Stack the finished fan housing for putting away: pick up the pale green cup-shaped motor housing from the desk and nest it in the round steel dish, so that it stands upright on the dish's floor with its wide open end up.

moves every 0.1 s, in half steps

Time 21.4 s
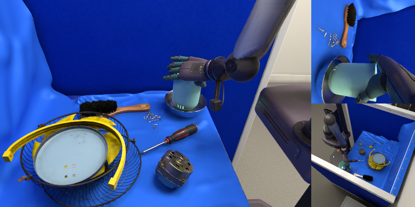C535 R532596414513572568405488530096t504500625i524629611m501607626r485627612l462623585e572474373

R503492501
hold
hold
hold
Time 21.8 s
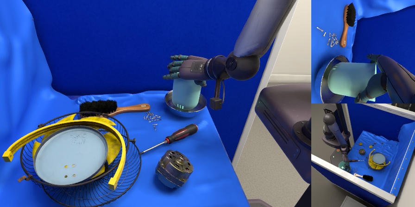C535 R532595414513573568405489530096t506500625i524629611m501607626r485627612l462623585e573473373

Rt502492498m500504499
hold
Rt502492498
Rt500492498m501504499
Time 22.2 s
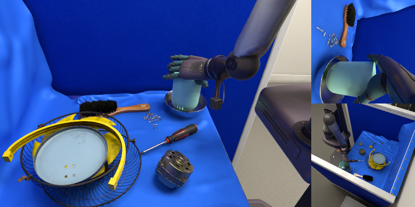C535 R532595414513573568405489530096t508493623i524629611m501611625r485627612l462623585e573473373

Rt500492498m502504499
Rt500492497
Rt502492497m501504499
Rt501492497m501504499
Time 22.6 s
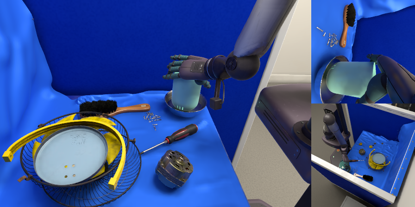C535 R532595414513573568405489530096t508484621i524629611m503615624r485627612l462623585e573473373

Rt500493497
Rt500493497m501504499
Rm500504499
Rt501496498
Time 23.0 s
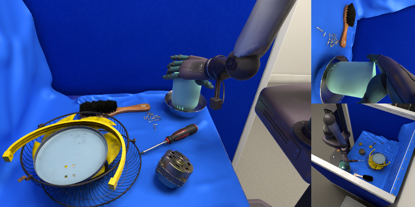C535 R532595414513573568405489530096t509476617i524629611m504620623r485627612l462623585e573473373

Rt502497498m500502499
Rt502497498
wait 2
R500500500t501500500
Rt501500500
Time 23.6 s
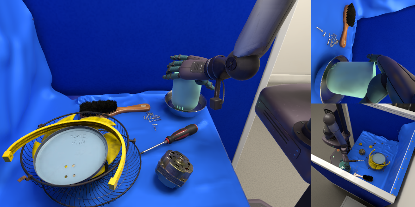C535 R532595414513573568405489530096t512473615i524629611m504622622r485627612l462623585e573473373

Rt501499500
Rt501499500
hold
Rt501500500
Rt501500500
R503490498
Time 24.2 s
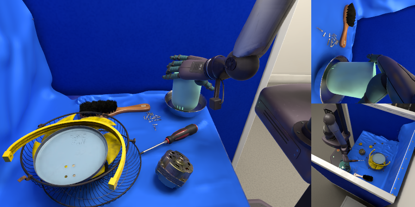C535 R532595414513573568405489530096t513472615i524629611m504622622r485627612l462623585e573473373

R504472495t501500500
R503448491
R503426486t501500500
R499406481t501500500
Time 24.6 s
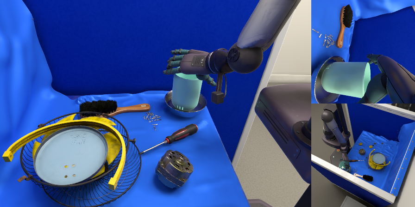C535 R532589413513572568405489530096t514472615i524629611m504622622r485627612l462623585e581468371

R498392479
R498390479t501500500
R498402482t501500500
R500428486
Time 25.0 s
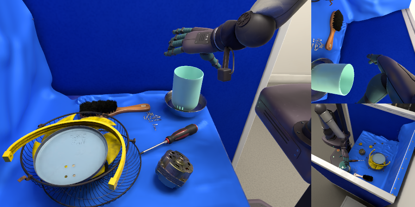C535 R532571410513572568405488530096t515472615i524629611m504622622r485627612l462623585e602462365

R499458491t501500500
hold
Rt501500500
hold
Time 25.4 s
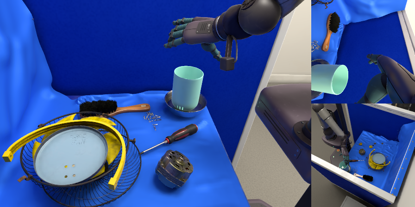C535 R531566409513573568405489530096t516471615i524629611m504622622r485627612l462623585e608461364

Rt501500500
hold
Rt501500500
hold
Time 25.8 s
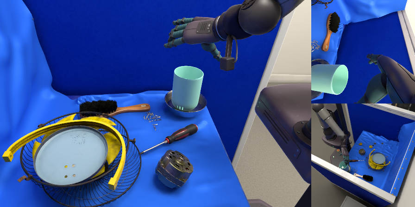C535 R531566409513572568405489530096t517471615i524629611m504622622r485627612l462623585e608461364

Rt501500500
hold
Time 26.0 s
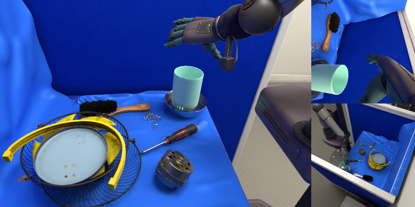C535 R531566409513572568405489530096t518471615i524629611m504622622r485627612l462623585e608461364

Rt501500500
hold
Rt501500500
hold
Rt501500500
hold
Rt501500500
hold
Rt501500500
hold
Rt501500500
hold
Rt501500500
hold
Rt501500500
hold
Rt501500500
hold
Rt501500500
hold
Rt501500500
hold
Rt501500500
hold
Rt501500500
hold
Rt501500500
done
